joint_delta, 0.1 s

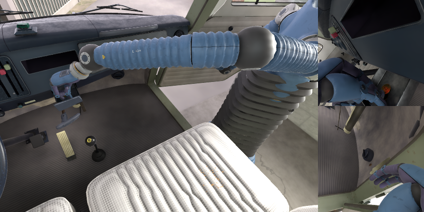R joints 23 7 -23 116 1 -101 24, 664 -82 -6, 0 0 -100, 100 0 0, 116, tips 15 -27 139, 23 111 142, 6 111 142, -11 111 137. L joints -63 139 34 54 100 -32 41, 991 664 208, 16 7 -99, -90 -40 -17, 3, tips 16 -28 144, 15 -59 143, 6 -35 75, -9 -33 64. Torso joints 426. Camera 552 1073 752, 10 -66 -74, -96 -25 9

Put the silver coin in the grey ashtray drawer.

L501500499502498501503501t500501500i500499500m500500499r500500500
